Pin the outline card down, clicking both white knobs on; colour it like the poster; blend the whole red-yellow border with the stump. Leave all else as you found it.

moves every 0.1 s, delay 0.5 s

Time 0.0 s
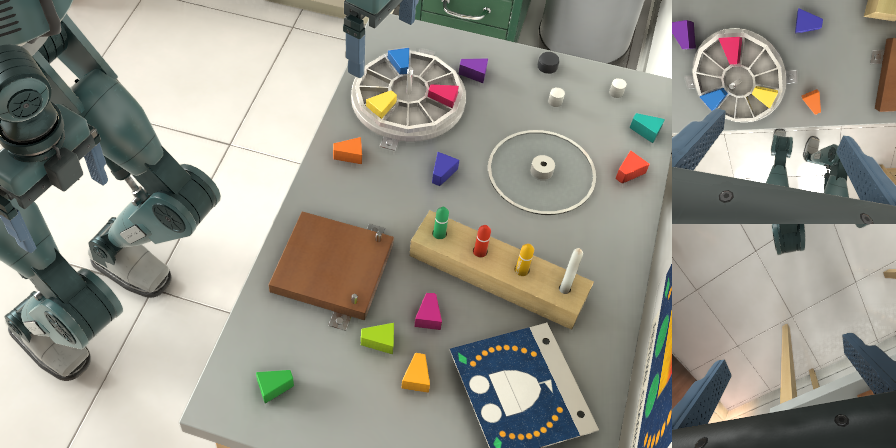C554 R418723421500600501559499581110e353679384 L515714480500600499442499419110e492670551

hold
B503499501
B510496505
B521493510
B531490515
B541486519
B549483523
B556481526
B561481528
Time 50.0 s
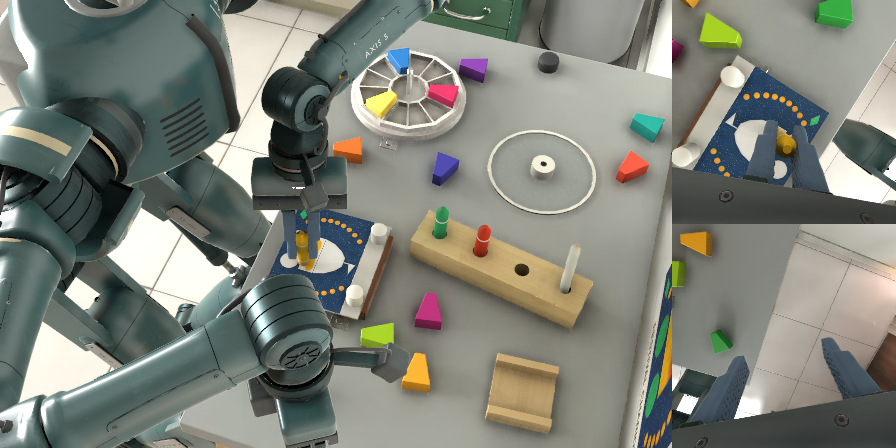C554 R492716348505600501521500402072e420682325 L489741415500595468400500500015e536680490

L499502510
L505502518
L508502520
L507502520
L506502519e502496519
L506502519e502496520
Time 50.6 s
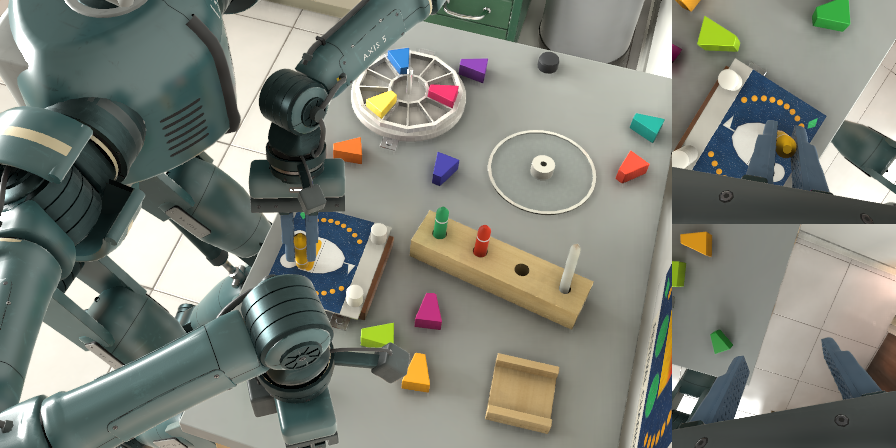C554 R492716348505600501521500402072e420682325 L488741416501595468400501500015e536680491

L505502513
L504502506
L508502499
L513502496
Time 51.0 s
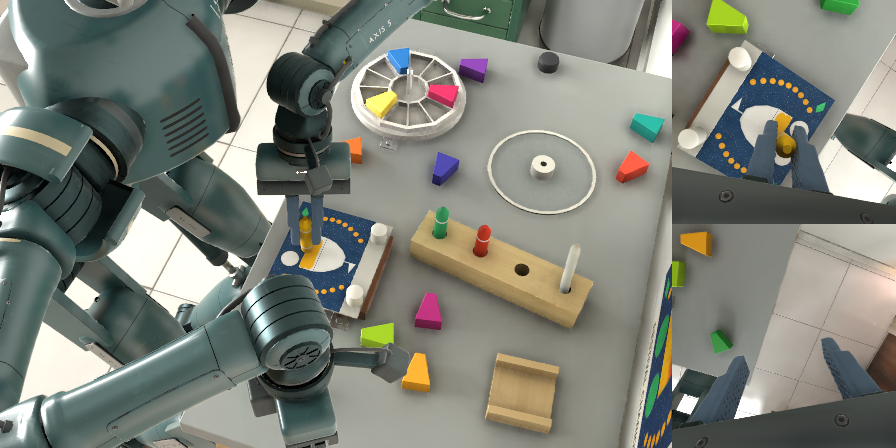C554 R492716348505600501521500402072e420682325 L491741423500594467400500500015e538680500

L511502496
L506502496
L499502491
L494502484
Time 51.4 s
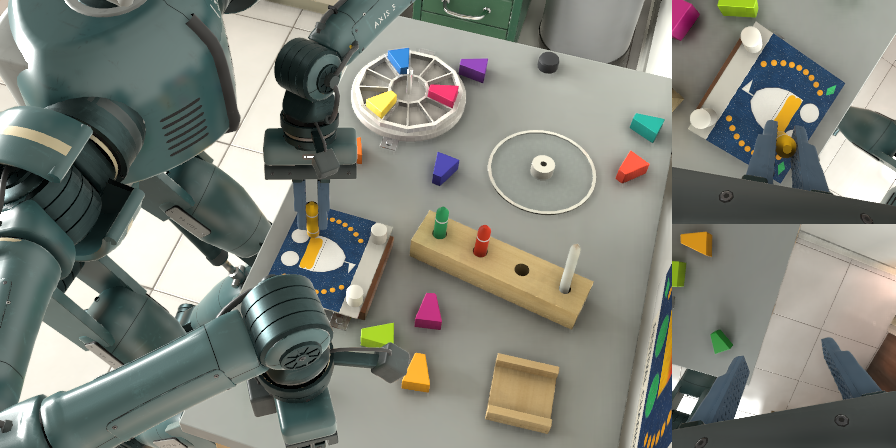C554 R492716348505600501521500402072e420682325 L492741427500595467400500500015e538679504

L493502481
L494502480
L494502480
L494502481
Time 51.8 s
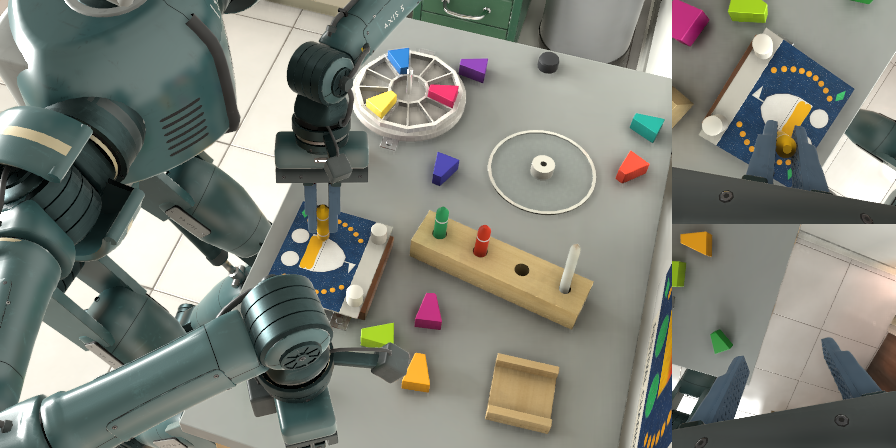C554 R492716348505600501521500402072e420682325 L496741425500595468400500500015e538680503

L496502488
L497502495
L492502502
L487502505
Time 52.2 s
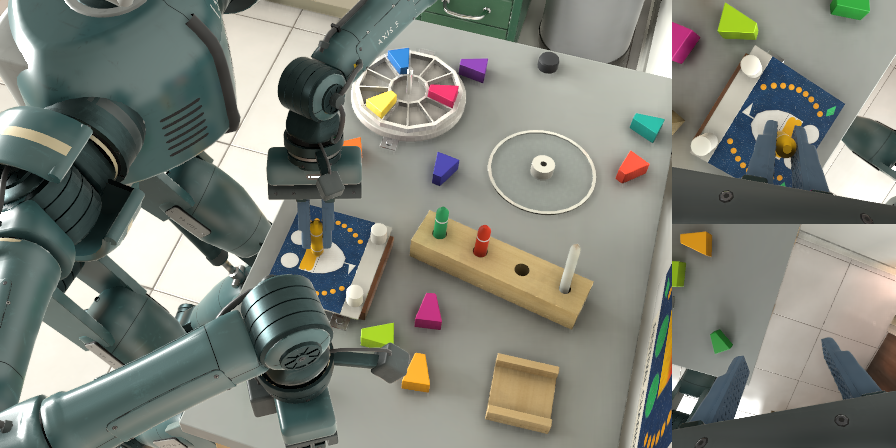C554 R492716348505600501521500402072e420682325 L493741418500595468400500499015e537680494

L489502505
hold
hold
hold
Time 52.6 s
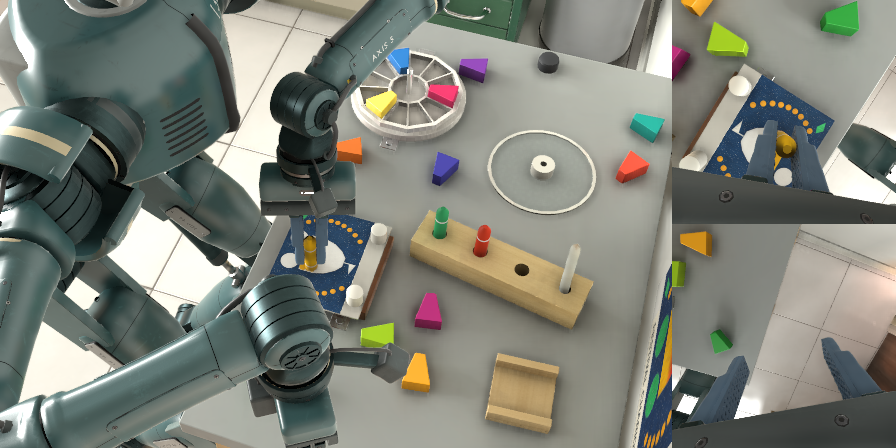C554 R492716348505600501522500402072e420682325 L491741414501595468400500499015e536680491

L500496500
L503488500
L517478499499496500500
L531472499498493499500
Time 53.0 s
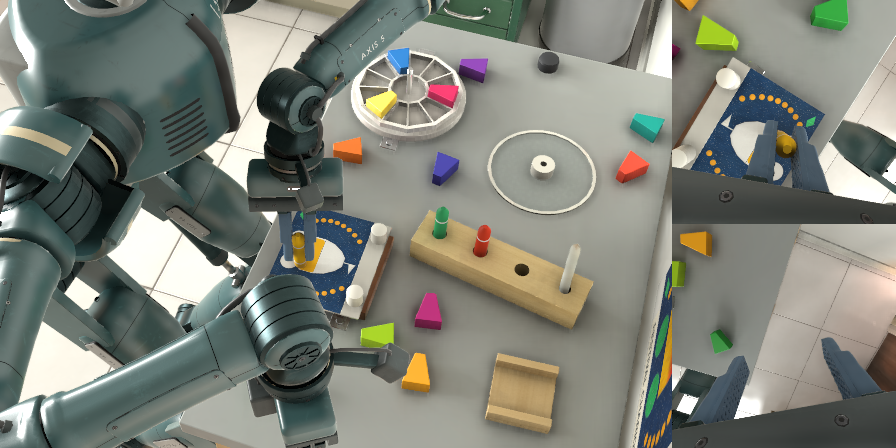C554 R492716348505600501521500402072e420682325 L488741415501595467400501500015e536680490

L541468498498491500500e501486524
L547467497498491500500e500486524
L551472497498491500500
L554477497498490499500
L557485498498490499500
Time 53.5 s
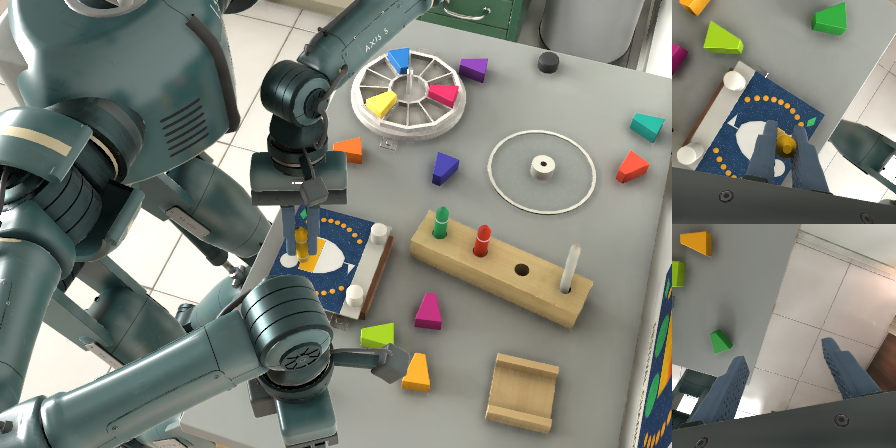C554 R492716348505600501521500402072e420682325 L492735415502594467400500496015e536677495

L558492497498489499500
L559497498497490499500e501503509
L559500498497490498500
L559503498497488498500
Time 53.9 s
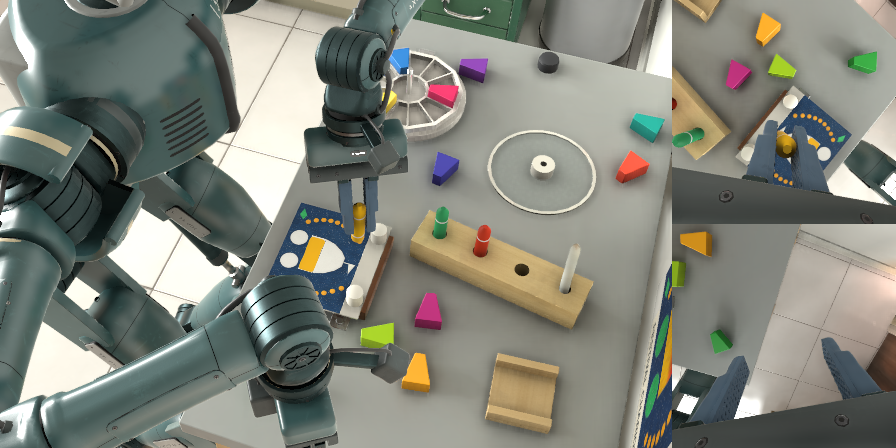C554 R492716348505600501521500402072e420682325 L509724414505594465401500485015e537673502

L555509497498488499500
L544522498498489499500
L529533499498491498500
L514531499498494498500
